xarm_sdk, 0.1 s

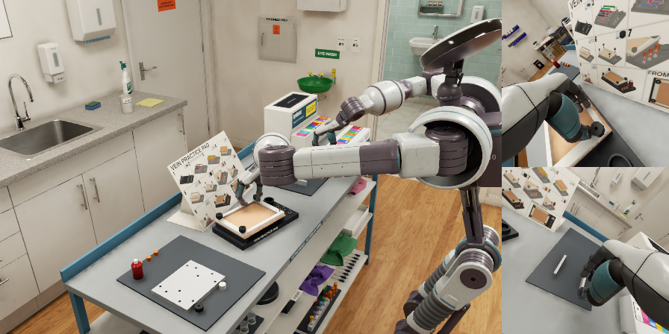R 598 -280 164, 0 1 -100, 100 -5 0, 24, tips 21 35 153, 30 80 155, 6 80 154. L 742 141 87, -1 0 -100, -47 -88 0, 41, tips 16 -25 153, 34 -86 154, 9 -86 155. Base. Camera -115 1495 1023, 48 -76 -44, -85 -52 -3
right.set_servo_cartesian([597.6, -280.2, 164.5, -179.9, -0.5, 87.3])
right.set_gripper_position(174)
right.move_thumb(21.3, 35.4, 152.8)
right.move_index(30.0, 80.2, 154.7)
right.move_middle(5.9, 80.2, 154.3)
left.set_servo_cartesian([742.2, 140.9, 87.4, 179.9, 0.3, -28.3])
left.set_gripper_position(293)
left.move_thumb(16.0, -24.8, 153.2)
left.move_index(33.9, -86.4, 154.2)
left.move_middle(9.0, -86.1, 154.6)
base.move(0.0, 0.0, 0.0)

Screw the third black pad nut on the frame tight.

right.set_servo_cartesian([598.5, -280.1, 164.1, -179.8, -0.4, 87.2])
right.set_gripper_position(178)
right.move_thumb(21.4, 34.7, 152.9)
right.move_index(30.0, 80.3, 154.7)
right.move_middle(6.0, 79.6, 154.3)
left.set_servo_cartesian([766.0, 137.5, 87.4, 179.9, 0.3, -26.8])
left.set_gripper_position(239)
left.move_thumb(22.0, -32.8, 153.2)
left.move_middle(9.0, -85.9, 154.7)
base.move(0.0, 0.1, 0.0)
